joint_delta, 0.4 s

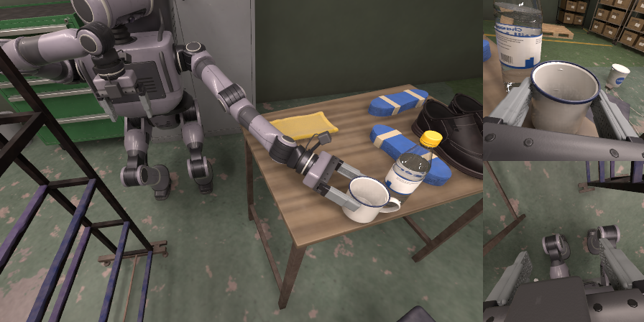R joints 118 -4 -89 69 -63 98 -105, 399 60 872, 0 0 -100, 0 -100 0, 94. L joints 75 24 -9 16 131 30 67, 723 628 784, 65 73 -20, 75 -67 1, 79. Torso joints 110. Camera 1018 329 1238, -70 6 -71, 13 99 -5

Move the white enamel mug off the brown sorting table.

R500501500502500500501500 L481511510532484546517490
